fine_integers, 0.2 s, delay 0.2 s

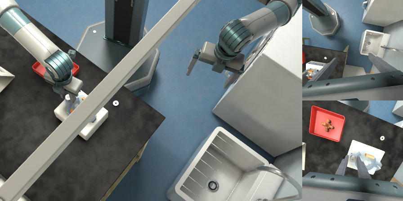R 668 18 128, 0 0 -100, 14 99 0, 33. L 503 488 335, 1 0 -100, 0 100 0, 128. Camera 1070 331 1282, -40 0 -92, -30 94 13
66822,1790,12813,2136,31297,51,3281,50332,48844,33528,-5,31365,-16,12800

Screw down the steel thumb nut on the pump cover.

66833,1743,12795,4744,31025,24,1381,50333,48849,33526,-1,31363,-21,12800
